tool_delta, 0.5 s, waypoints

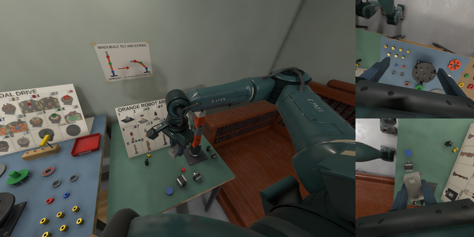R -3 377 285, -1 100 1, -70 -1 71, 30. L -456 242 -6, 0 100 0, -93 0 -37, 110. Base. Head -22 38. Camera 622, 0 62 79, 100 0 0

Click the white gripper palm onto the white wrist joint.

R401480345501499527470 L500500500 B500500500 E500500
